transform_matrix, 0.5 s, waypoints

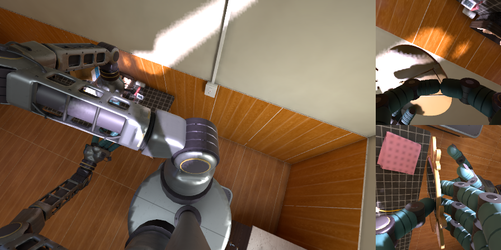R 552 -324 385, 3 40 -92, -24 89 38, 1, tips 0 -21 230, 37 9 234, 0 8 234, -37 8 234. L 597 -265 254, 4 -100 -2, 89 4 -45, 0, tips 0 18 207, 37 -145 221, 0 -9 210, -37 -145 221. Camera 1 -54 1362, 14 -34 -93, -92 -39 0
right matrix: -0.970 -0.243 0.030 0.552 -0.211 0.894 0.396 -0.324 -0.123 0.377 -0.918 0.385; gripper: 0.001; thumb: 0.000 -0.021 0.230; index: 0.037 0.009 0.234; middle: 0.000 0.008 0.234; ring: -0.037 0.008 0.234
left matrix: -0.450 0.892 0.035 0.597 0.003 0.041 -0.999 -0.265 -0.893 -0.450 -0.022 0.254; gripper: 0.000; thumb: 0.000 0.018 0.207; index: 0.037 -0.145 0.221; middle: 0.000 -0.009 0.210; ring: -0.037 -0.145 0.221

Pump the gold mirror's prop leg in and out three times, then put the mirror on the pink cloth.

right matrix: -0.968 -0.248 0.030 0.552 -0.215 0.889 0.403 -0.322 -0.127 0.384 -0.915 0.385; gripper: 0.000; thumb: 0.000 0.001 0.220; index: 0.037 -0.002 0.228; middle: 0.000 -0.006 0.228; ring: -0.037 -0.004 0.228
left matrix: -0.449 0.892 0.057 0.589 0.001 0.064 -0.998 -0.249 -0.894 -0.448 -0.030 0.265; thumb: 0.000 0.017 0.207; index: 0.037 -0.146 0.221; middle: 0.000 -0.006 0.208; ring: -0.037 -0.146 0.221
